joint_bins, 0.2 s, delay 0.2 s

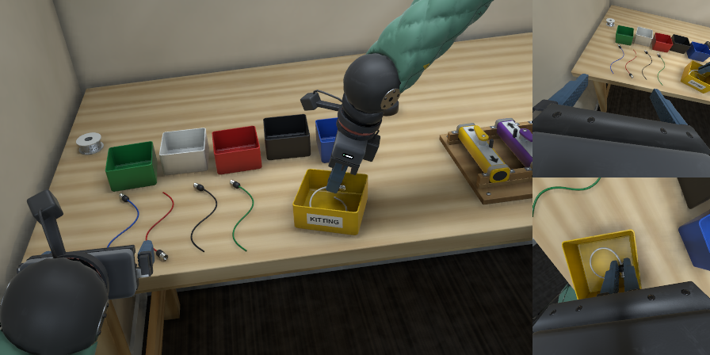R joints -15 129 3 138 -93 41 48, 562 -373 46, 32 3 -95, 26 -96 6, 10. L joints 61 44 -48 130 -121 64 22, 695 35 174, 56 -67 -49, -79 -61 -8, 110. Torso joints 469. Camera 224 363 635, 45 -69 -57, -87 -49 -9

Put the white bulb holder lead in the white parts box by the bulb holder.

139 128 134 121 151 139 111 1 128 128 128 128 128 128 128 255 128
